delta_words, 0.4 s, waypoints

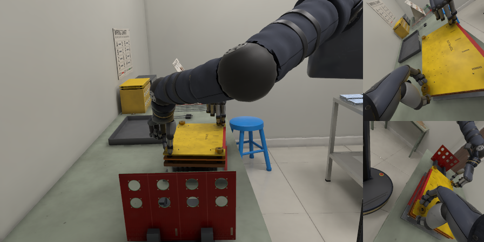R 136 338 1098, -1 100 1, -15 1 -99, 30, tips 15 24 125, 24 70 125, 7 69 125, -10 41 65, -22 39 59. L -57 338 845, 1 100 -1, 20 -1 -98, 31, tips 15 -24 124, 23 -70 125, 6 -70 125, -10 -40 66, -21 -40 59. Base. Camera 448, -1 29 96, 100 5 0

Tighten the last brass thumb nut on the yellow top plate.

R right 0 ccw 36 open 1t500500500i500500500m500500500r500500500l500500500 L right 1 down 1 away 2 ccw 36 open 1t501500500i500500500m500500500r500500500l500501501 B500500500
